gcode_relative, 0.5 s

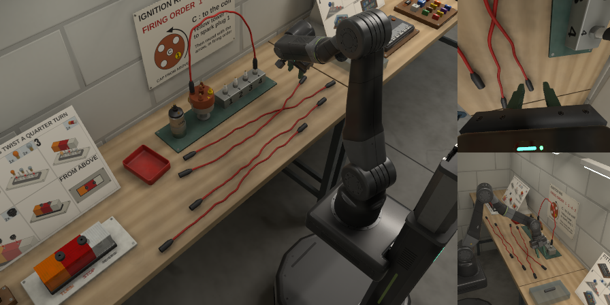R 527 -222 80, 20 -26 -94, 98 3 20, 38. Base. Camera -219 813 1118, 47 -43 -77, -70 -72 -3

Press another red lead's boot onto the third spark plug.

G91 G1 X-6.6 Y-32.1 Z-15.8 A-5.9 B10.1 C8.6 S38.2
